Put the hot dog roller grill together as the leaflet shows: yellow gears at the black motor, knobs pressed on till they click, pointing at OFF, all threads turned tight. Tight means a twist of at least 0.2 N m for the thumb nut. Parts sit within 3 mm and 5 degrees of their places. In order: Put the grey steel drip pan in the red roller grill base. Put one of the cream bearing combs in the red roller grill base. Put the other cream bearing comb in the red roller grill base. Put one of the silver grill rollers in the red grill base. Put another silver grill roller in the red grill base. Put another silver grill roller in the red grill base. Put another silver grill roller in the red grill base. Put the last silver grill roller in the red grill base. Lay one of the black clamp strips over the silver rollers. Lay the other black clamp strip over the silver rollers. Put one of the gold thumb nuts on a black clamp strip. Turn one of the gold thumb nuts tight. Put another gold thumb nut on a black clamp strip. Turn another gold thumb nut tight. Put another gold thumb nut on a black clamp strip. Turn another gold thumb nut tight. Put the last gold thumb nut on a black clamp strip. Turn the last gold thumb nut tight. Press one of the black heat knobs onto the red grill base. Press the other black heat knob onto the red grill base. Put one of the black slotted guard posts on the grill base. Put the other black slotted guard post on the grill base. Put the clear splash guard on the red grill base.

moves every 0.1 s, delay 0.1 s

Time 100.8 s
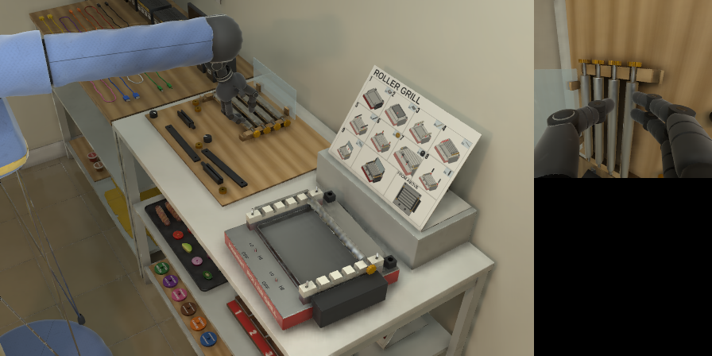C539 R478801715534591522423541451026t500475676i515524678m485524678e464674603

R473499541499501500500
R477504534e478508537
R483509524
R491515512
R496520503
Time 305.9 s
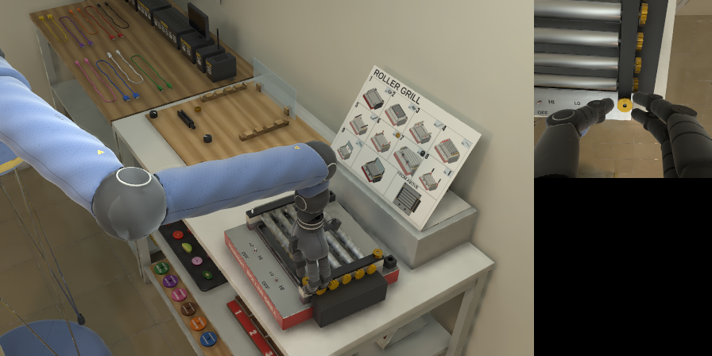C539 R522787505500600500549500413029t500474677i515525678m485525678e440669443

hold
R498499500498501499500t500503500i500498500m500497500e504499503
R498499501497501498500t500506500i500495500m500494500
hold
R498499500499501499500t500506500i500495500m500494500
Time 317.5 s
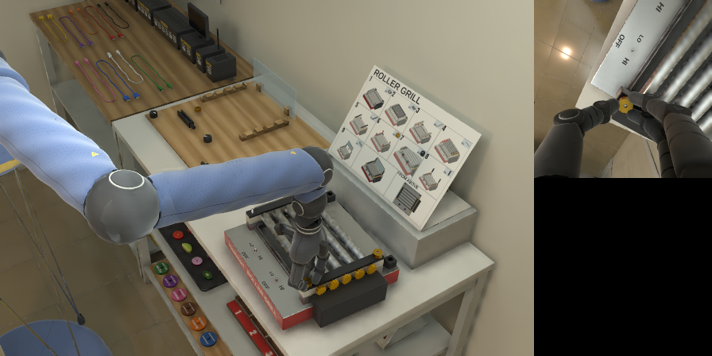C539 R522787504502600502568497574012t500483676i515518677m485517677e437668441

R498498502500545500500
R498498502501546500500
R498498501501546500500
R499498501500546500500t500512495i500491497m500491497
R499498502500546500500
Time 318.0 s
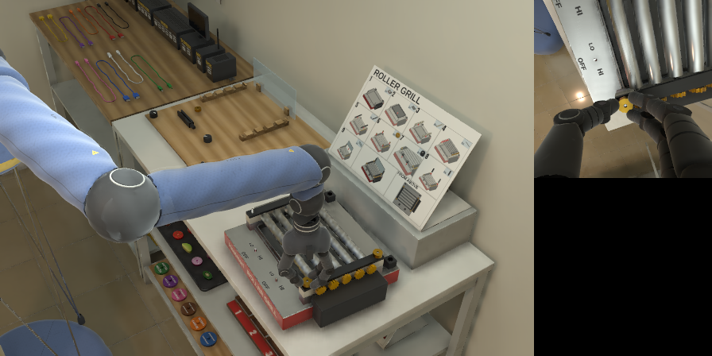C539 R522787505503600500600497497012t500483676i515517677m485517677e438668441

R499498502500547500500i500492497
R499498501500540500500
R499498500500522500500
hold
hold
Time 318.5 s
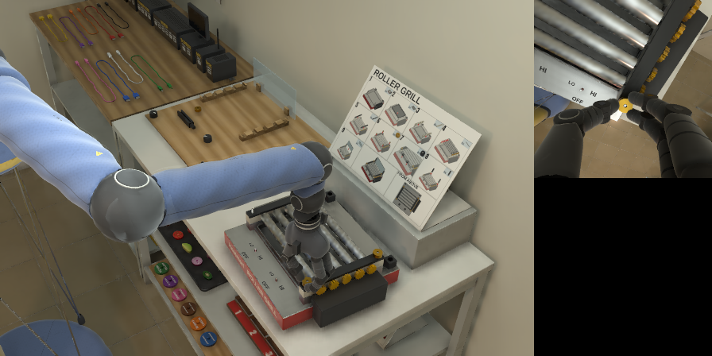C539 R522787505503600498578497438012t500482676i515517677m485517677e439669442

R499497499501500501500t500510496i500493497m500493497
R499496499502499502500t500504498i500497499m500497499
R499496499501494502500t500499500i500501500m500501500
R498496499500486501500t500499500i500502500m500502500
R498497500500472500500t500498500i500503500m500504500
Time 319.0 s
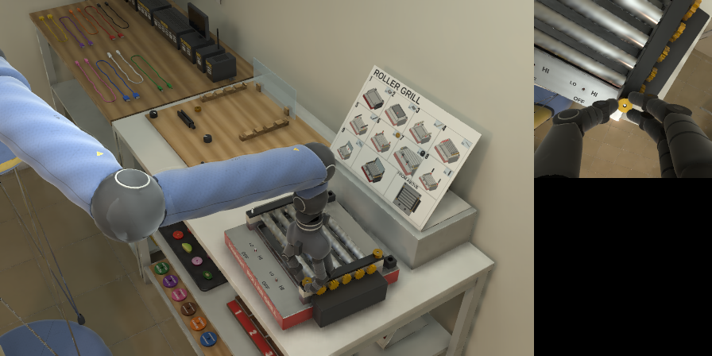C539 R522787505500600500582500443015t500480676i515518677m485518677e440669443

R498497499500459499500t500497500i500504500m500505500
R498498499500454499500t500494500i500505500m500505500
R498498499500453500500t500494500i500505501
R499498500500452500500t500496500i500503501m500503501
R499498500500452500500t500499500i500501501
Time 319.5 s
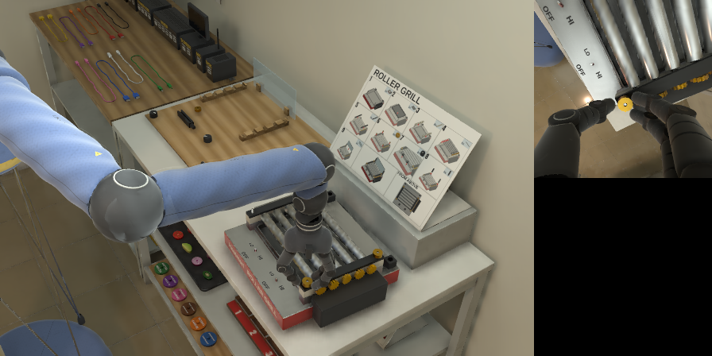C539 R522787504500600500598500517028t500474676i515524678m485523677e439669442

R499498499500453500500
R499498499500453499500
R499498499500452499500
R499498500499452500500
R500499500499453500500
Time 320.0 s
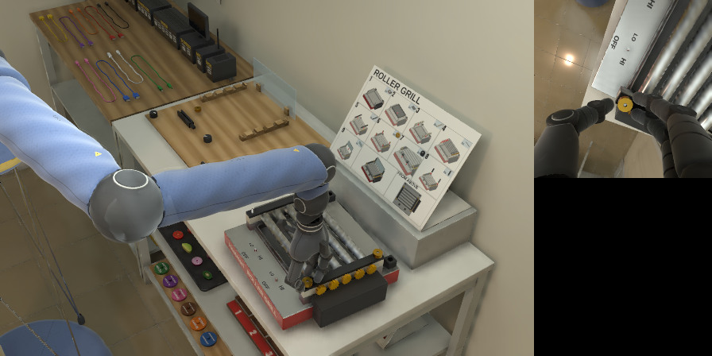C539 R522787504500600500555499583029t500474676i515525678m485525678e439669442

R500499500500453500500
R500498500500453499500
R500498500500452499500
R499498500500452500500
R499498501500453500500e505500504
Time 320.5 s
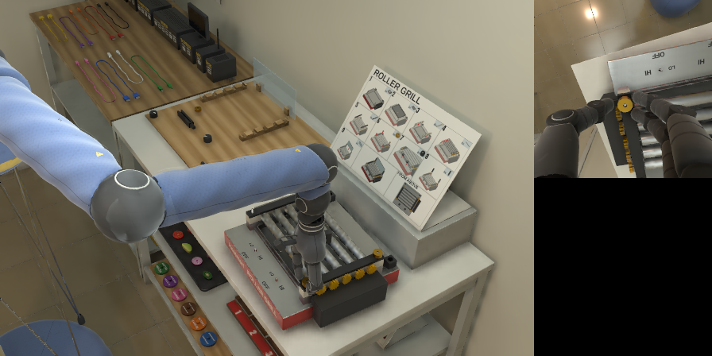C539 R523787504500600500460500592029t500474676i515525678m485525678e439670443

R500498502500453499500
R500497502500450499500
R498498501499451499500
R498499501500453500500
R499498501500453500500
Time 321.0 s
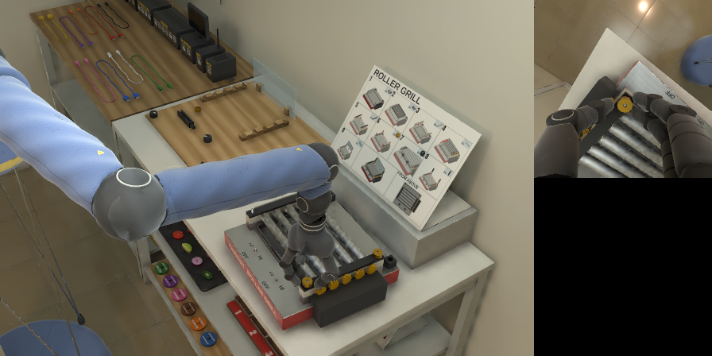C539 R523787505500600500404500526029t500474676i515525678m485525678e440669443

R499498502500453499500
R498498503500452499500
R498498502500452500500
R498498501500453500500
R498498501500453499500
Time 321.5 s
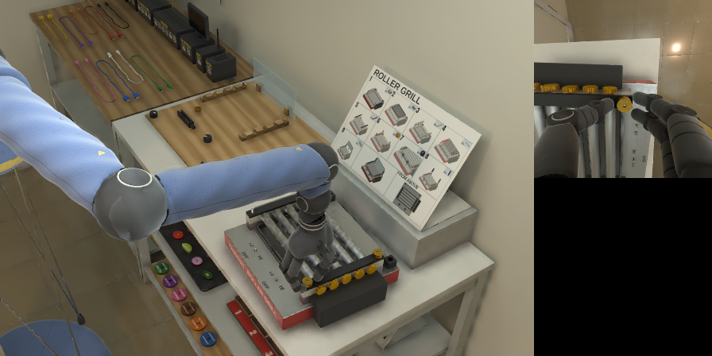C539 R523787505500600500419500441029t500474676i515525678m485525678e440669444

R497498501500453499500
R497498501500453500500
R497499501500452500500
R497499500500452499500
R497499500500453499500
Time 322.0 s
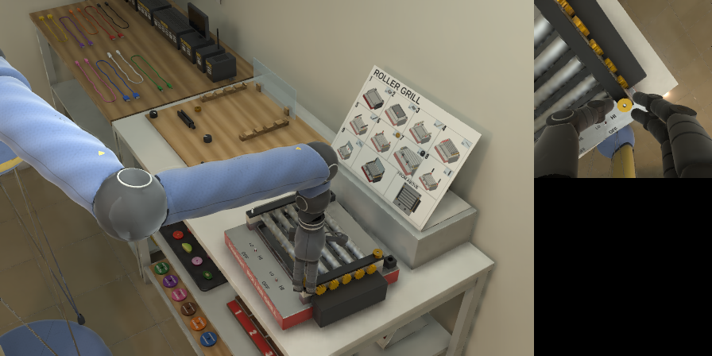C539 R523787506500600500496500400029t500474676i515525678m485525678e440669443

R497498500500454500500
R497498500500469500500
R498498500500488500500
hold
hold
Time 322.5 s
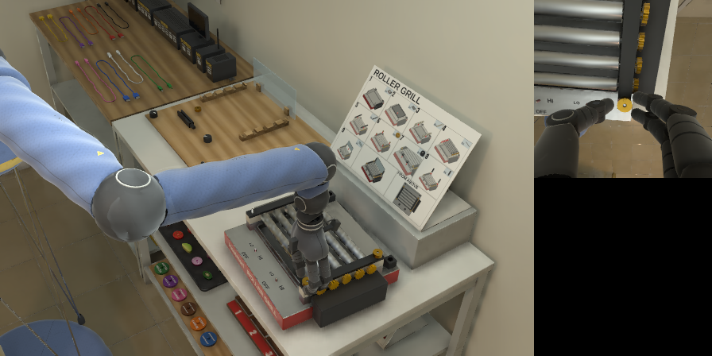C539 R522787505500600500549500413029t500474676i515525678m485525678e440669443

R498499500498500499500t500506500i500494500m500495500
R498499501497500498500t500510500
Rt500506500i500494500m500495500
R498498501499501499500t500501500i500494500m500494500e504498503
R499498500500505500500t500498500i500499500m500494500e504499504
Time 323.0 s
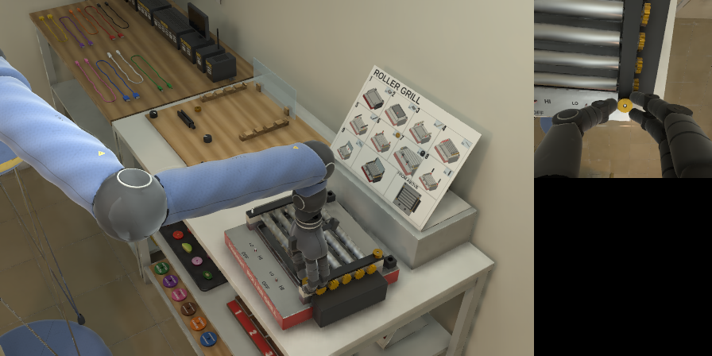C539 R522787506502600497549497413018t500480677i515520679m485520678e440669444

R500498500500511500500t500505499i500496499m500497499
R499499500500525500500t500514495i500490496m500492496
R499498501500539500500t500519492i500487495m500490495
R500498501500546500500t500518492i500488495m500490496
R500498500500548500500t500519492i500487495m500489496
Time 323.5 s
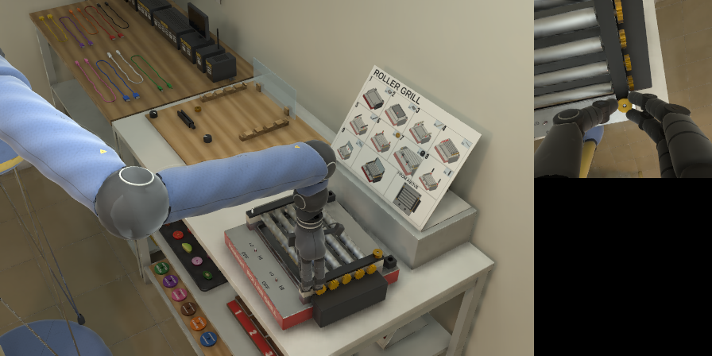C539 R523788506500600497505497400012t500482676i515517678m485516677e441670445

R500497499500549500500
R500497499500550500500
R501498498500550500500t500518492i500486494m500491496
R503498495499552499500
R505498492499552499500t500516493i500481493
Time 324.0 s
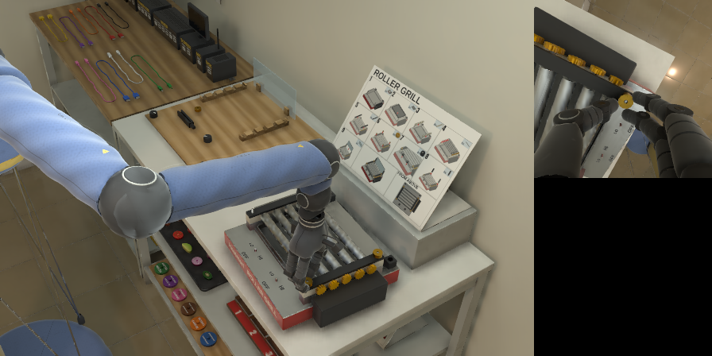C539 R522787508497600499425497434011t500482676i515524680m485507674e442671446

R506498488498552499500m500501500
R505498484498552500500t500514494m500500501
R501498488498551500500t500509496i500483494m500501501
R498498487498549500500t500508497
R495498488498548500500
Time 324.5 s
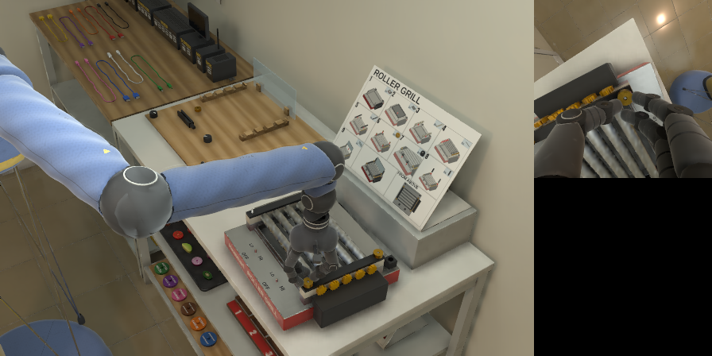C539 R525787508497600502402497521005t500488674i515522679m485507674e442671445

R493499488498548501500i500484495e499496498
R491499489499548501500
R490499490499548501500
R488500491499547502500t500510496i500485495m500502501
R487501494499547502500t500510496i500485495
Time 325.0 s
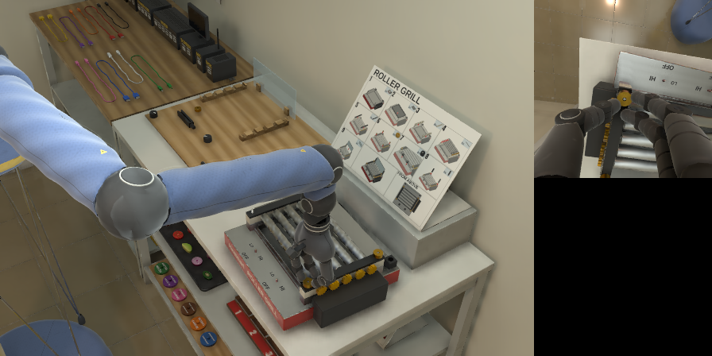C539 R526787505500600503455497589007t500485675i515522680m485507674e439669442

R486501496500547502500
R488500499500547501500t500510496
R492500501500547501500i500486495m500498499
R493501503500546501500
R495501503500546501500t500511496i500487495m500493498
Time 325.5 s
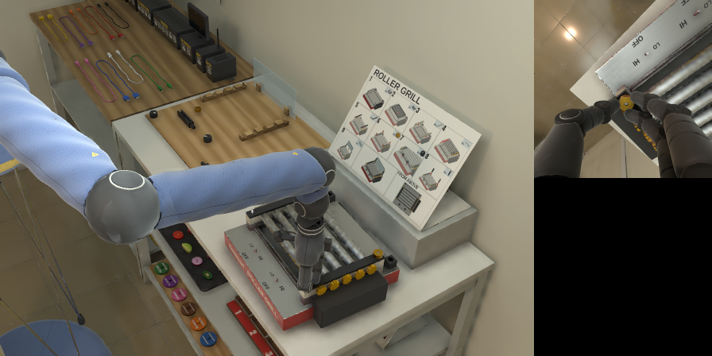C539 R523787503502600502541497591011t500484676i515519679m485515677e437668440

R496501503501547501500t500512495i500489496m500490497
R496501503501547501500t500513494i500490496m500487495
R497501503501547501500i500491496m500488496
R497501503501546501500m500488496
R498501502500532500500t500515494m500485495
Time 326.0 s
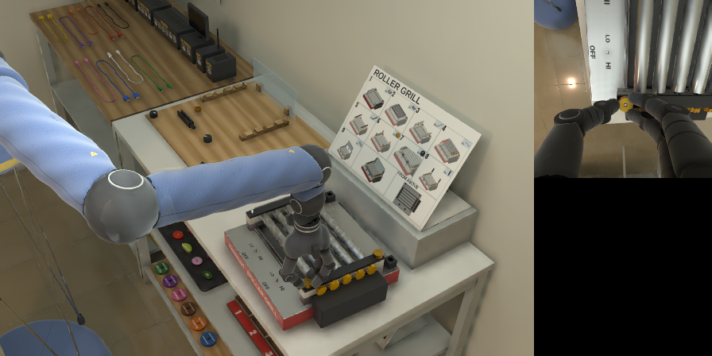C539 R522787504503600501596497527012t500483676i515516678m485518677e438668441

R498502501500514500500t500517493i500492497m500481493
R498502500t500518493m500480492
Rm500479492
Rt500515494i500495498m500482493
R498500500500499502500t500506498i500498499m500492498
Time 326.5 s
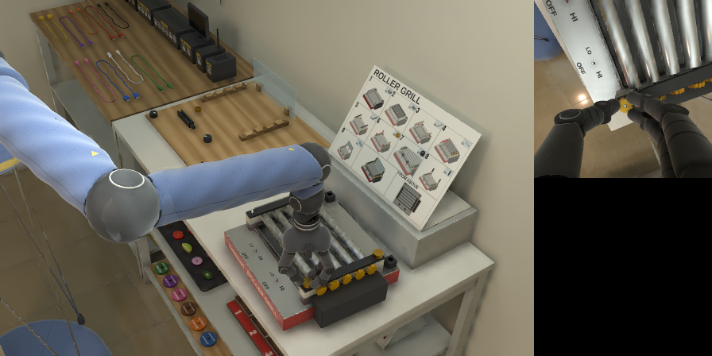C539 R522787505503600500600497507010t500484675i515515677m485518677e438668441

R499498500500499503500t500499500i500501500m500501500
R499498500500495502500t500498500i500502500m500502500
R498499499499489501500t500497500i500503500m500503500
R498499499499476500500t500497499i500505500m500504500
R498498499500461500500t500494500i500509500m500506500
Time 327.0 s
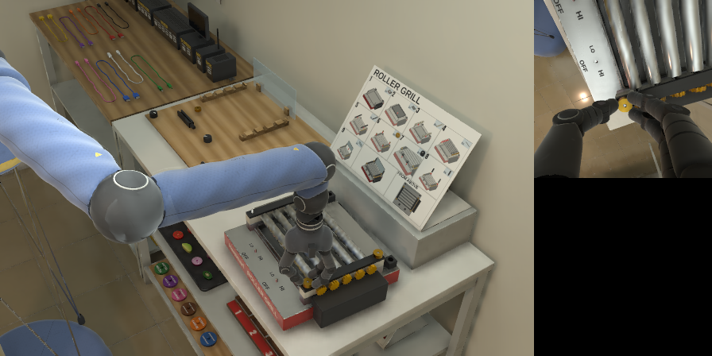C539 R522786505500600500599500515015t500481676i515516677m485521678e439669442

R498498498500454500500t500493500i500510501
R499498499500452500500t500495501i500506501m500502500
R500499500500452500500i500502501e503500503
R500499500500453499500m500499500
R500498500500453499500i500499500
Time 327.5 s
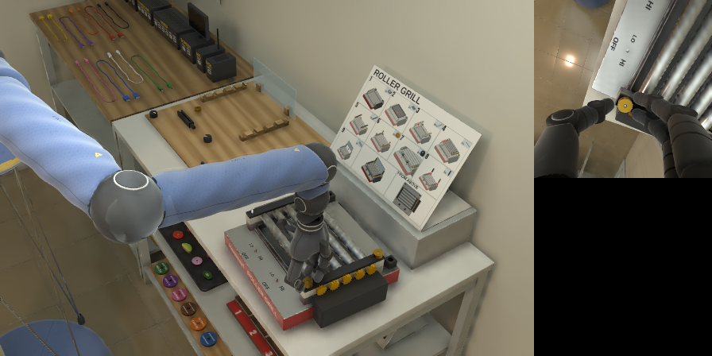C539 R522787504500600500549500587030t500474676i515526678m485526678e439669442

R499499500499452500500
R500499500499452500500
R500500500500453499500
R499500501500454499500
R499499501500469500500
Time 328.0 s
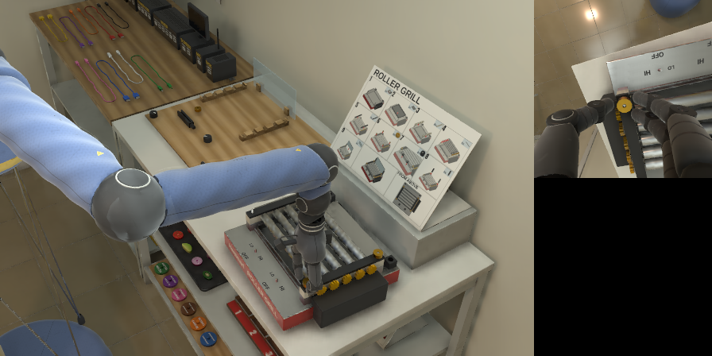C539 R523787504500600500462500593029t500474676i515525678m485525678e439669443

R499498501500488500500
R499498500
hold
Rt500502500i500497500m500498500
R498498500501500501500t500511500i500489500m500490500
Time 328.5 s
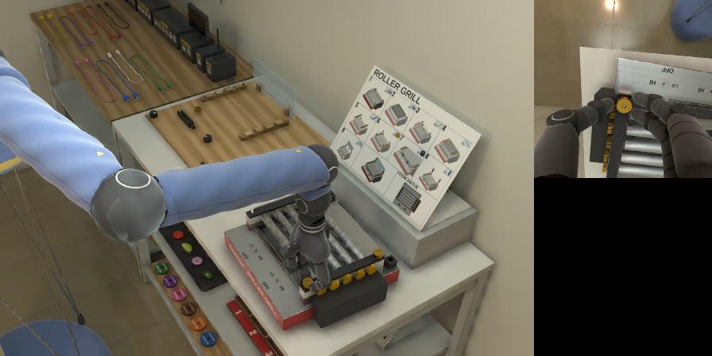C539 R523787504500600500445500584028t500474676i515525678m485525678e440669443

R499499500502500501500t500512500i500488500m500489500
R499499500502501501500t500501500i500498500m500499500
Rt500506497i500496498m500496498
R498499501t500515492i500489494m500489495
Rt500523489i500483492m500483493
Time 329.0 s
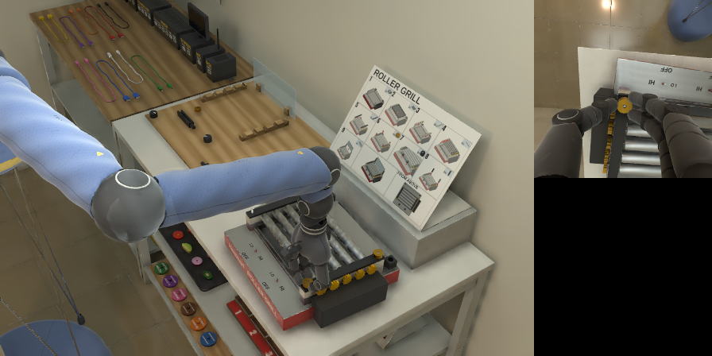C539 R523788504499600502446497584014t500481676i515517678m485518677e440669443

R498498501500507500500
R498497501500516500500t500522490i500485494m500484494
R497497501500528500500
R497497501500539500500
R497498501500545500500i500487495m500482493
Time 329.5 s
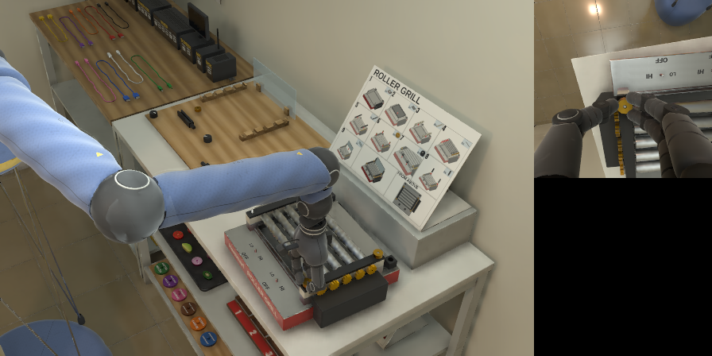C539 R523788504499600502481497598011t500482675i515512676m485519677e439669442

R498498501500547500500
R499498501500548500500i500493497m500478491
R500498501500548500500
R501498501500537500500t500521490i500498499m500476491
R502498500500519500500t500521490m500474490
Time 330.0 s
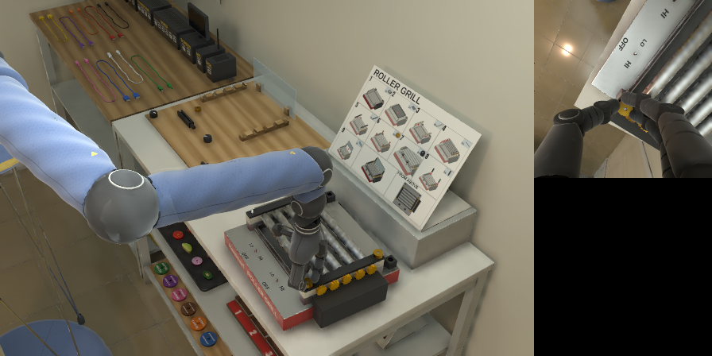C539 R521788504502600502558497582007t500484675i515505674m485521678e438668441

hold
Rt500522490i500502501m500473489
hold
Rt500511496i500501501m500486496
R502496499498501501500t500499500i500499500m500499500
R502496499498498501500t500498500i500501500m500501500
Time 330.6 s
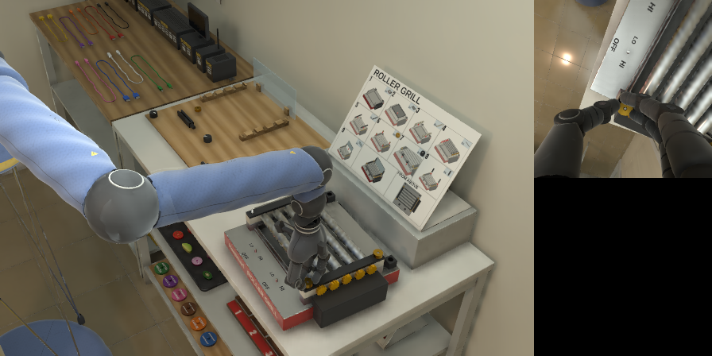C539 R521787504501600501561499579008t500483676i515505674m485522679e438669442

R502497499498493501500t500497499i500503499m500502499
R501497498499483500500t500498499i500505500m500504499
R502497498500471499500t500495500i500514502m500505500e503499502
R501497498500463499500t500494501i500519504m500502500
R502498499500461499500t500494501i500521505m500499500
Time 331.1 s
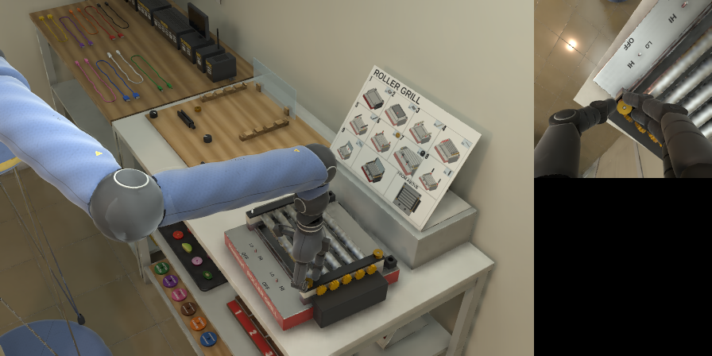C539 R522787504500600500525500597022t500476676i515515675m485526678e439669442

R499500500499461500500t500497501
R499499501499461499500i500504501m500499500
R499499501500470499500i500498500
R498498500500485500500i500497500
hold
